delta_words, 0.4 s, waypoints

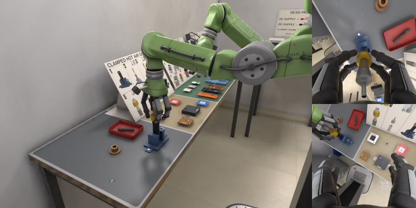R 150 261 883, -42 89 -19, 0 21 98, 126, tips 18 -74 147, 18 74 147, -18 74 147, -18 -74 147. L -10 370 691, 0 100 0, -60 0 80, 31, tips 19 24 147, 18 -23 147, -18 -23 146, -18 23 147. Base. Camera 492, -1 42 91, 100 3 0

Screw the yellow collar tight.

R right 0 L right 0 ccw 49t500500500i500500500m500500500r500500500 B500500500
